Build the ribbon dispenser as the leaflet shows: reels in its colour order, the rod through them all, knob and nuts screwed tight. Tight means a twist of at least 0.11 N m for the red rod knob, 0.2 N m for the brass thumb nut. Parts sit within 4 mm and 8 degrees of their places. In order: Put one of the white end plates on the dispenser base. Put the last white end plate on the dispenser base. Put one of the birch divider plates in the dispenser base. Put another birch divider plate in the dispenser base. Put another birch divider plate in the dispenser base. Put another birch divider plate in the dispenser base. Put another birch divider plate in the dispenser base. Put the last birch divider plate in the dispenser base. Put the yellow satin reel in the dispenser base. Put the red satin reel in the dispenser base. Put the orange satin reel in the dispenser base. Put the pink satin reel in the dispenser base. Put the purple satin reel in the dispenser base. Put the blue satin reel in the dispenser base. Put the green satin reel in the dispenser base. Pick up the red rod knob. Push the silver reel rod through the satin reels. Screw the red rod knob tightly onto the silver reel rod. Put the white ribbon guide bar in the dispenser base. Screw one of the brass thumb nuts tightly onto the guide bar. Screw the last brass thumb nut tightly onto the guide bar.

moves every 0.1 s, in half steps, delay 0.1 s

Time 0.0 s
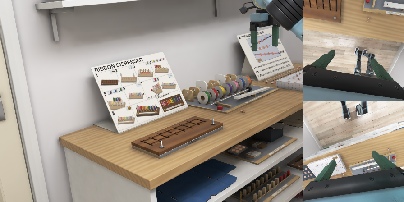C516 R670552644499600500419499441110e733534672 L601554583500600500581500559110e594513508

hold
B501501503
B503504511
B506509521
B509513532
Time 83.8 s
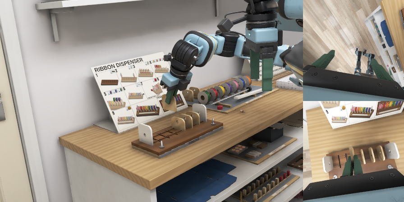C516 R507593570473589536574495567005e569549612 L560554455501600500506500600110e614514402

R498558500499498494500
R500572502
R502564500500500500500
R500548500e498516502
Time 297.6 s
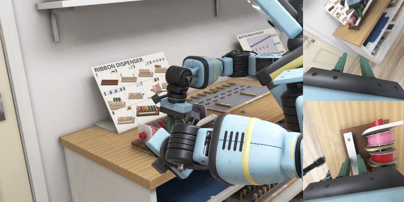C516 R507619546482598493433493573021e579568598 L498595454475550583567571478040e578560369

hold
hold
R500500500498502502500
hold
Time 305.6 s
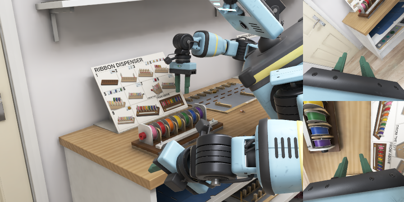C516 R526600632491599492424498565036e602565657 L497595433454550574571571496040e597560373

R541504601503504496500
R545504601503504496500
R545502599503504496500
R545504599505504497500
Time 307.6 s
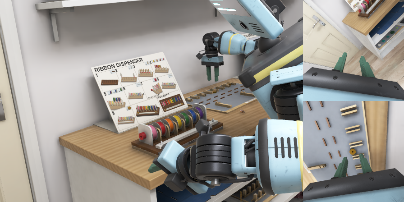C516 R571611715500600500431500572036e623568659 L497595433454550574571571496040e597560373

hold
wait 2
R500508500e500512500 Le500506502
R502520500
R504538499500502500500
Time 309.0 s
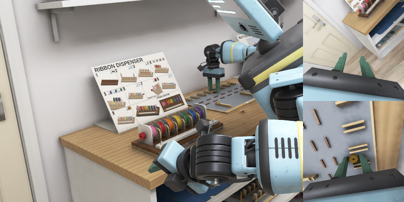C516 R572627715500600500432500573036e625572658 L497595433454550574571571496040e597560373

R500500500498500500476
hold
R500500500500500500500
hold
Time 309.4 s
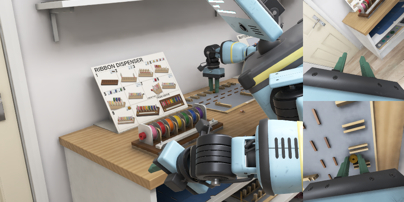C516 R572627715500600499432500573025e625572658 L497595433454550574571571496040e597560373

R500498500
R500490500
R500478500
R500460500
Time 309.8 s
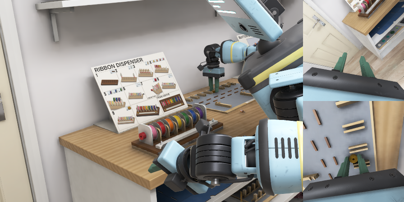C516 R572624715500600500432500573025e625572658 L497595433454550574571571496040e597560373

R500444502
R500436500
R500438500
R498452500
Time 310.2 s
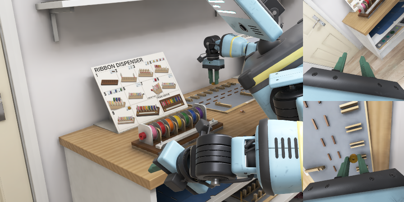C516 R572613715500600500432500573025e624570659 L497595433454550574571571496040e597560373

R498472500
R500488500
hold
hold
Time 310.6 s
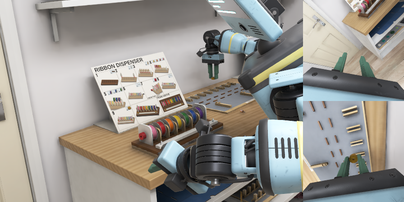C516 R572608715500600500432500573025e623569659 L497595433454550574571571496040e597560373

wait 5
R497500492
R493498479
R486496458
R478496436
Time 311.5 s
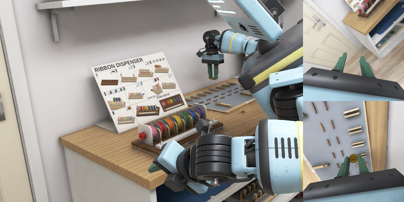C516 R570607710500600500432500573025e626569658 L497595433454550574571571496040e597560373

R473494418
R469492405
R468490397
R470488395
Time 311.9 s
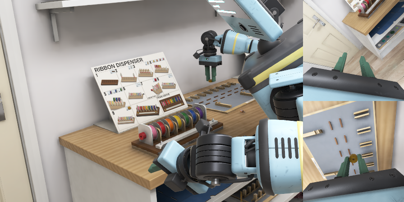C516 R564606691500600501432499573025e632569658 L497595433454550574571571496040e597560373

R472488393
R474488393
R475486392
R475486392
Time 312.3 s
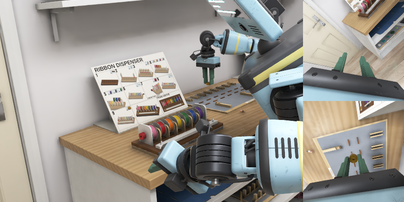C516 R558603668499600500432499573025e632569658 L497595433454550574571571496040e597560373

R474486393e473496504
R474486393498500498500e463494503 Le502496500
R474486393
R474484393
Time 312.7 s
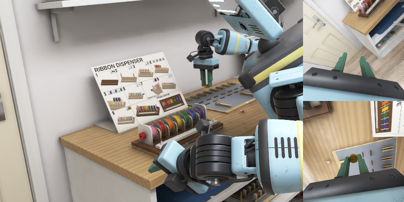C516 R553600645500600500432500573025e625568658 L497595433454550574571571496040e597560373

R474484393
R474488395
R472488397e426492496
R470488395
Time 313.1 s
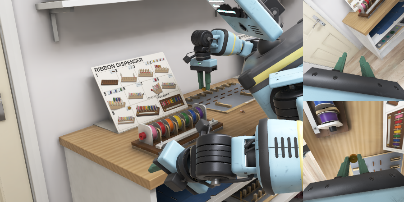C516 R547597622500600500432500573025e610568658 L497595433454550574571571496040e597560373

R468488397
R466490396e405480475
R464492398e409466469
R464492398
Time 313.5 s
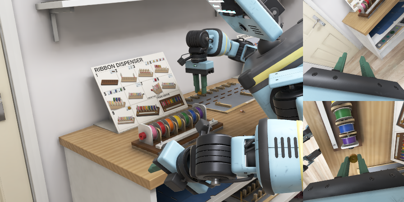C516 R540595602500600500432500573025e595565655 L497595433454550574571571496040e597560373

R459494399e408470453 Le502500500
R455498401e413464446
R451498404e412470435
R448500406e415482432 Le498506500
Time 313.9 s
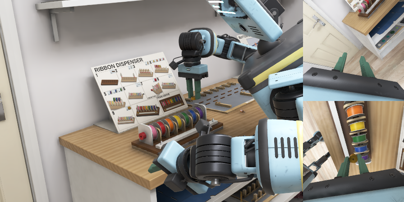C516 R531595580500600500432500573025e575558645 L497595433454550574571571496040e597560373

R444504407e420486424
R440506409
R437506413500500502500
R435510416
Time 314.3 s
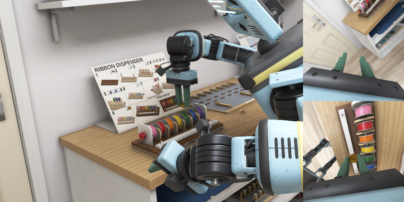C516 R518595560500600499432501573025e557555629 L497595433454550574571571496040e597561373

R430512420
R431520426
R447536444
R464552465
